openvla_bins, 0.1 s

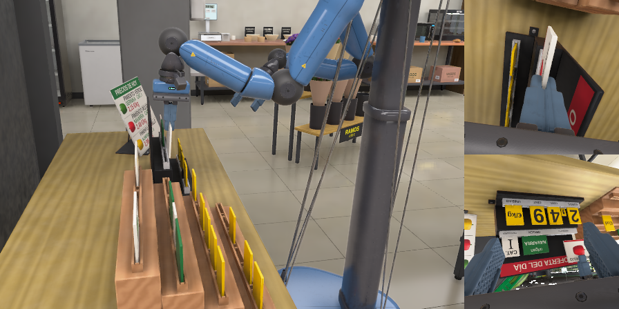R 43 -178 1453, -56 78 -27, 67 24 -70, 94. L -173 -80 1134, -9 94 32, -97 -2 -23, 3. Base. Camera 1383, 2 -94 -34

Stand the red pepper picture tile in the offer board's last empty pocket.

128 128 128 128 128 128 255 124 128 138 129 129 125 1 128 128 128
